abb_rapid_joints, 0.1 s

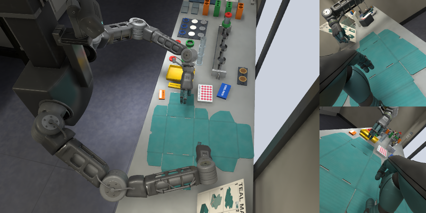R joints 57 28 -48 59 98 -81 -75, 622 -155 88, -1 17 -99, -3 99 17, 30, tips 16 16 107, 16 78 108, 6 44 74, -10 40 66. L joints 56 55 -64 91 109 -66 -64, 522 211 88, -1 -9 -100, -4 99 -9, 86, tips 15 4 125, 23 -98 125, 6 -98 126, -10 -40 66. Torso joints 305. Base. Camera 530 -656 1178, -10 58 -81, 99 13 -2
T_ROB_R: MoveAbsJ [57.4,28.0,-48.4,58.8,98.1,-80.7,-74.8], vmax, fine, tool0;
T_ROB_R: g_MoveTo 30.1;
T_ROB_R: Set_thumb [15.7,15.9,106.9];
T_ROB_R: Set_index [16.0,78.2,107.9];
T_ROB_R: Set_middle [6.1,43.7,74.1];
T_ROB_R: Set_ring [-10.1,40.3,66.3];
T_ROB_L: MoveAbsJ [56.4,54.7,-64.0,91.2,108.9,-66.4,-63.9], vmax, fine, tool0;
T_ROB_L: g_MoveTo 86.4;
T_ROB_L: Set_thumb [15.0,3.7,124.6];
T_ROB_L: Set_index [23.4,-97.5,125.2];
T_ROB_L: Set_middle [6.2,-97.8,125.6];
T_ROB_L: Set_ring [-9.8,-40.3,65.7];
Set_torso [305.4];
Set_base [0.0,0.0,0.0];

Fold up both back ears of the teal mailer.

T_ROB_R: MoveAbsJ [57.4,28.0,-48.4,58.7,98.2,-80.7,-74.9], vmax, fine, tool0;
T_ROB_R: Set_thumb [15.7,15.8,107.7];
T_ROB_R: Set_index [16.1,78.3,107.8];
T_ROB_R: Set_middle [6.1,43.7,73.6];
T_ROB_R: Set_ring [-10.0,40.3,66.4];
T_ROB_L: MoveAbsJ [59.6,43.2,-63.0,75.3,108.8,-69.7,-68.5], vmax, fine, tool0;
T_ROB_L: g_MoveTo 86.9;
T_ROB_L: Set_index [23.4,-97.4,125.1];
T_ROB_L: Set_middle [6.1,-97.9,125.6];
T_ROB_L: Set_ring [-9.6,-40.4,65.1];
Set_base [0.1,0.0,0.0];
